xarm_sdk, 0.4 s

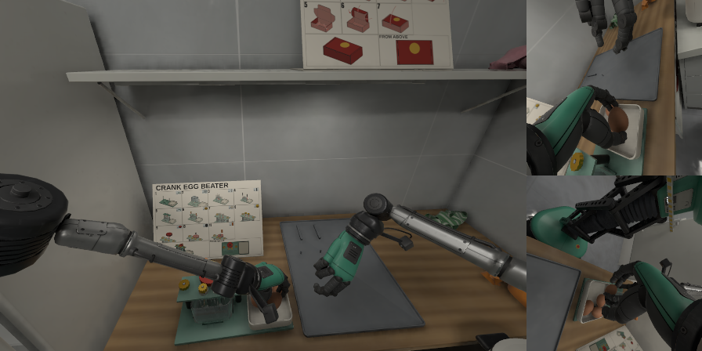R 446 -154 1061, 34 42 -84, -91 38 -17, 49, tips 15 14 125, 24 78 125, 6 79 126, -10 40 66, -21 39 59. L 440 -27 973, 4 -5 -100, -68 74 -6, 49, tips 15 -14 125, 24 -79 126, 7 -77 125, -10 -43 56, -22 -42 51. Base. Head 0 28. Camera 91 -1 1539, 88 0 -47, 0 -100 0
right.set_servo_cartesian([446.2, -153.8, 1061.2, -168.4, 30.7, -107.0])
right.set_gripper_position(433)
right.move_thumb(15.3, 14.4, 124.6)
right.move_index(23.6, 77.9, 124.9)
right.move_middle(6.3, 78.5, 125.5)
right.move_ring(-9.9, 40.0, 65.8)
right.move_little(-21.3, 39.1, 59.5)
left.set_servo_cartesian([440.0, -27.0, 973.0, -176.6, -0.2, -137.4])
left.set_gripper_position(436)
left.move_thumb(15.5, -13.6, 124.5)
left.move_index(23.6, -78.7, 125.6)
left.move_middle(6.8, -77.1, 125.2)
left.move_ring(-10.2, -42.6, 56.1)
left.move_little(-22.1, -42.0, 50.8)
base.move(0.0, 0.0, 0.0)
head.move(-0.1, 28.0)

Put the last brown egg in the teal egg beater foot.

right.set_servo_cartesian([446.4, -153.7, 1061.2, -168.4, 30.6, -107.0])
right.set_gripper_position(435)
right.move_thumb(15.3, 13.7, 124.6)
right.move_index(23.8, 77.7, 125.0)
right.move_middle(6.3, 78.6, 125.5)
right.move_ring(-9.9, 39.9, 65.5)
right.move_little(-20.8, 39.1, 59.1)
left.set_servo_cartesian([450.1, -23.4, 922.0, -176.1, -0.5, -140.8])
left.set_gripper_position(306)
left.move_thumb(16.3, -26.2, 123.3)
left.move_index(22.7, -73.5, 125.1)
left.move_middle(6.9, -70.7, 123.9)
left.move_ring(-10.6, -42.1, 55.9)
left.move_little(-21.7, -42.0, 50.7)
